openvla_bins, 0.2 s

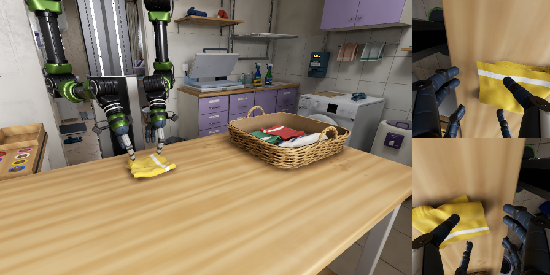R -289 47 793, 9 83 54, -52 -42 74, 78, tips 0 -48 145, 12 47 147, -12 47 147. L -207 28 851, -20 90 38, 52 42 -74, 78, tips 0 48 145, 12 -47 146, -12 -47 146. Base. Camera 1263, 0 -93 -36

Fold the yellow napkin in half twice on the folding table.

128 133 130 132 127 129 157 128 128 128 128 128 128 128 128 128 128 133 130 132 127 130 158 128 128 128 128 128 128 128 128 128 128 128 128
